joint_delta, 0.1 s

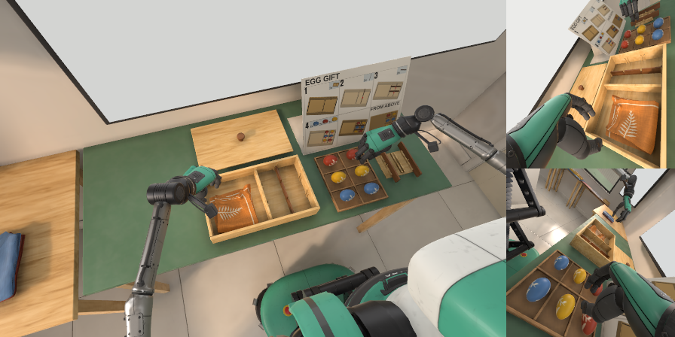R joints 61 59 -60 89 113 -72 -72, 482 -217 104, 0 10 -99, -1 99 10, 22, tips 15 28 124, 24 65 125, 6 65 125, -10 40 66, -22 39 60. L joints 56 83 -50 105 102 -57 -29, 481 338 172, 0 0 -100, -72 70 0, 42, tips 15 -18 124, 24 -75 125, 7 -75 125, -10 -40 66, -21 -39 60. Torso joints 255. Base. Camera 157 303 909, 44 -14 -89, -28 -96 1

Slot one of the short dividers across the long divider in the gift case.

R485530524448527462436501t500500500r500500499l500500500 L500500500500500500500501t500500500r500500500l500500500 B500500500
